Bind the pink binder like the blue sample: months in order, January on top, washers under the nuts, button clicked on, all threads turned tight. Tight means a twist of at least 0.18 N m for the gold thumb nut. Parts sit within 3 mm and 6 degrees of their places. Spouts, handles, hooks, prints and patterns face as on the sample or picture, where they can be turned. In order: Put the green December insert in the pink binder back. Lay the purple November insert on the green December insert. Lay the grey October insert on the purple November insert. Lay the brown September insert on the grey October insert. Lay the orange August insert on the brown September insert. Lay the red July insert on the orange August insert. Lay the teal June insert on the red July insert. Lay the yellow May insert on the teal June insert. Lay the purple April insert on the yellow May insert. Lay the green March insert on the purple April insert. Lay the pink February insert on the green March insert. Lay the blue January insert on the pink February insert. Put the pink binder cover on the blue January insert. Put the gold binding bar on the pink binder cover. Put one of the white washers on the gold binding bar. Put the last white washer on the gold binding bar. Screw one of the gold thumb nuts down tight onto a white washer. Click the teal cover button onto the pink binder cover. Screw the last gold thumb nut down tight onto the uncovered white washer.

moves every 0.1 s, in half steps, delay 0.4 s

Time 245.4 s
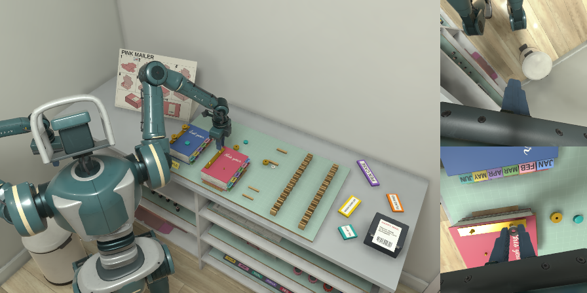C544 R503784545501600501545498589016e442684534 L340773507500600500401500487000e286701458

R500506500
R503514501498500501500
R502518499
R500516500
R498514501
R500510500
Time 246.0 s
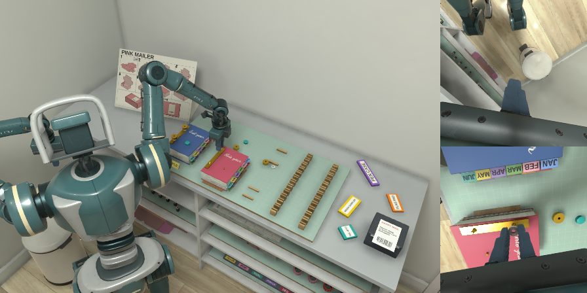C544 R503784545501600501545499589016e443685535 L340773507500600500401500487000e286701458

R500506500
hold
hold
hold
R500504500
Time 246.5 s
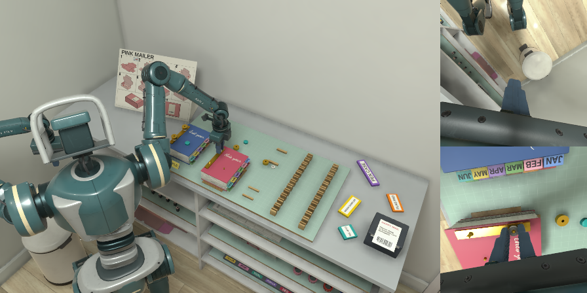C544 R503788545500600501545499589016e445686536 L340773507500600500401500487000e286701458

R500508500500500500512
hold
hold
hold
hold
hold
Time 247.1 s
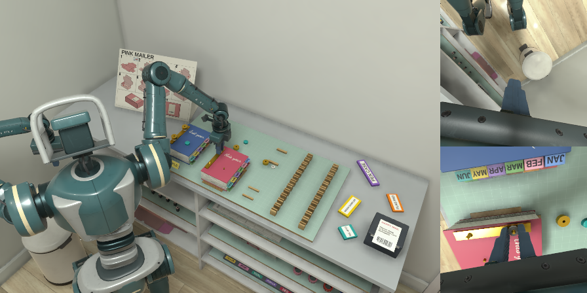C544 R503789545500600501545499589025e445686537 L340773507500600500401500487000e286701458

R500478500
R503460501500498500494e480488487
R509462499500494500500e490486485
R518476498500488500500e509490489
R536482496500476500500e527490490
R549480494500468500500
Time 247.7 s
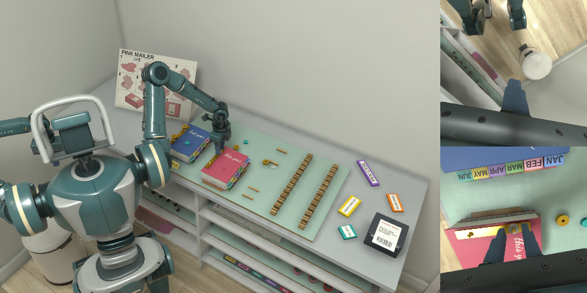C544 R503785545500600501544499590023e443685535 L340773507500600500401500487000e286701458

R557482491500462500500e542502499
R559486492500460500500e544508505
R561494491500460500500e545514511
R562498493500462500500e549516509
R564502491500462500500e550522510
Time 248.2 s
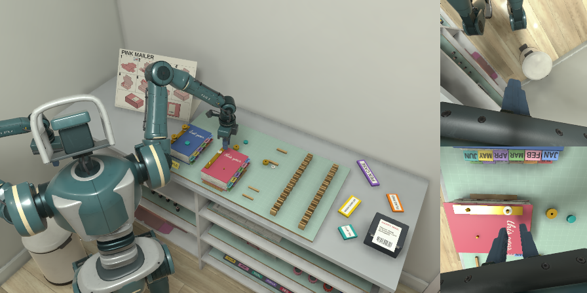C544 R513779543500600501523499597022e450683533 L340773507500600500401500487000e286701458

R564506491500460500500e553524508
R566514490502460499500e553528511
R566518490502460499500e557528506
R563522490500460500500e558528500
R561524491500460500500e556532501
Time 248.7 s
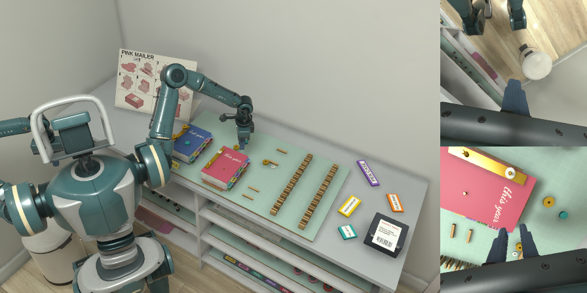C544 R529779541500600500487500599022e463688536 L340773507500600500401500487000e286701458

R559528492500460500500e555534497
R559532492501462497500e553536496
R557534491502462499500e549540499
R552536492500460500500
R548538492500462500500
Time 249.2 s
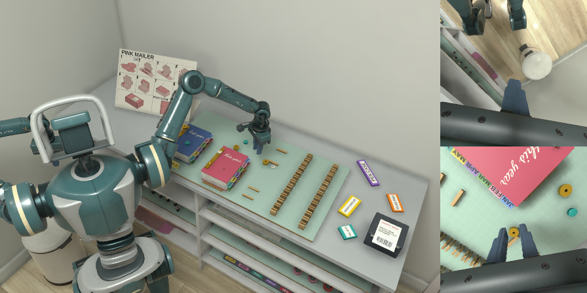C544 R546785539499600500452500588022e479697536 L340773507501600500401500487000e286701458

R542536494502464499500
R531528496501472497500e527532497
R519518497499482498500e513526506
R509508499e505514504
Re503504501
